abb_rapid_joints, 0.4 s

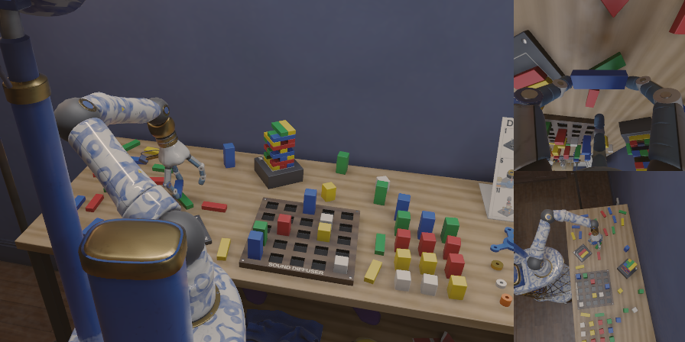R joints -58 60 -64 94 44 59 10, 546 85 71, 3 -25 -97, 90 -41 13, 82, tips 0 -51 147, 43 26 147, -39 23 146. Torso joints 523. Base. Camera -674 -199 915, 84 5 -54, 6 -100 0
MoveAbsJ [-57.8,59.9,-64.3,94.4,43.9,59.2,9.7], vmax, fine, tool0;
g_MoveTo 81.7;
Set_thumb [0.0,-51.0,146.5];
Set_index [43.0,25.5,146.5];
Set_middle [-39.3,22.8,146.3];
Set_torso [523.1];
Set_base [0.0,0.0,0.0];

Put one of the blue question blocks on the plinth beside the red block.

MoveAbsJ [-72.3,47.8,-66.1,120.7,42.8,43.2,-7.5], vmax, fine, tool0;
g_MoveTo 78.7;
Set_thumb [0.0,-48.3,146.4];
Set_index [41.2,23.5,146.5];
Set_middle [-39.8,22.9,146.2];
